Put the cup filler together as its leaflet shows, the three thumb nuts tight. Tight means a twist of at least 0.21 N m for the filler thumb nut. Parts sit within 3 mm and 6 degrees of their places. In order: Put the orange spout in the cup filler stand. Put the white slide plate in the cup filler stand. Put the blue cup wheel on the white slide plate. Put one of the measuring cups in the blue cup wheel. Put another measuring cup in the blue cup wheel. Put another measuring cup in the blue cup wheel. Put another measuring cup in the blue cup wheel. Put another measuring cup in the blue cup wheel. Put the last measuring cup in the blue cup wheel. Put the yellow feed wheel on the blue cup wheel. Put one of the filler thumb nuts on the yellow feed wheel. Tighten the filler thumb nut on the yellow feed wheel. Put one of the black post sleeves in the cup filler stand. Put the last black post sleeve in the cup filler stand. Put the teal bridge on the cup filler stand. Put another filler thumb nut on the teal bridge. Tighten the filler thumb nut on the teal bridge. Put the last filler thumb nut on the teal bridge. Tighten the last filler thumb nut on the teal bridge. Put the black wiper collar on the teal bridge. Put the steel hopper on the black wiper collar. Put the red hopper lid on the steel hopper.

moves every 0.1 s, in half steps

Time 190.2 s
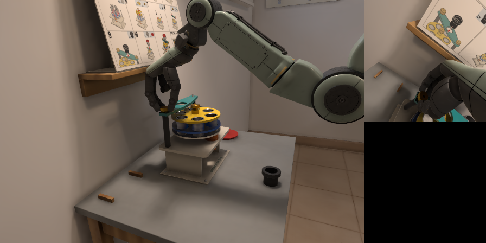C519 R483542412500600500415500553018t518537648i530574649m508574649r487551569e575529364

R494500497500536500500t503529489i498486495m500486494
R494500497500552500500t505533487i498485495m499484493
R496500497500562500500t507533487m499484493
R498500498500564500500t510533487
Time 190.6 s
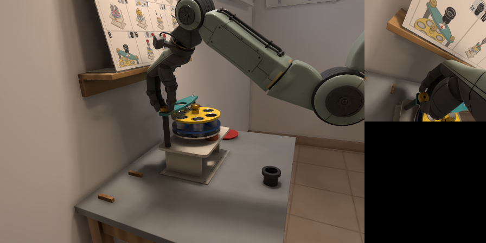C519 R483542412500600500442500581016t511538647i531572649m507574649r487552568e572529360

R498500500500564500500t513533487m500483492
R498500500500566498500
R498498498500566498500t518532488
R496498497500566498500
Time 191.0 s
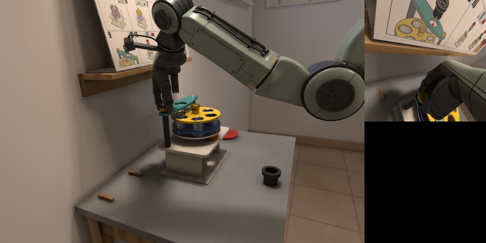C519 R483542412500600500486500599014t508540646i532573649m509572649r487552568e565525357

R495498495502556500500t521531489i497486495
R493498495502530500500t521531488i496484494m499487494
Rt522530488
hold
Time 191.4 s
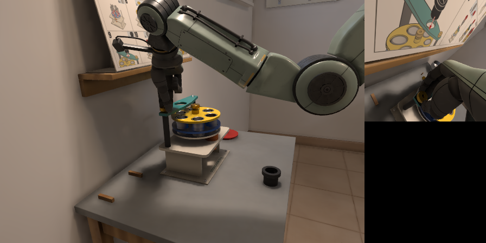C519 R484542412500600501506499600013t509541646i531574649m509571648r487552568e560522357

R491498496500502500500t523530488m498486494
Rt524531487i497482493
hold
Rt514519494i498488496m500494497
Rt501503499i499497499m501501500
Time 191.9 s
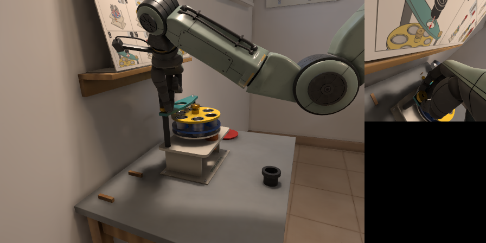C519 R484542412500600501506499600012t511541646i531575650m507568647r487552568e560522357

Rt498499500i499500500m501503501
R490498498t499499500
Rt501499500i499500500m501502500
Rt501499500i500501500
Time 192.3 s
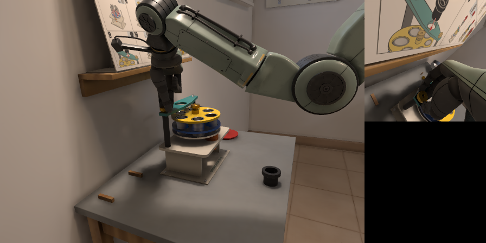C519 R483542412500600501507499600016t508539646i531577650m507571648r487552568e560521357

Rt501497500i500503500m501504500
Rt501497500i500503499
R496500497498486500500t502498500i500501500m500501499
R498500498498452500500t501499500i500499500
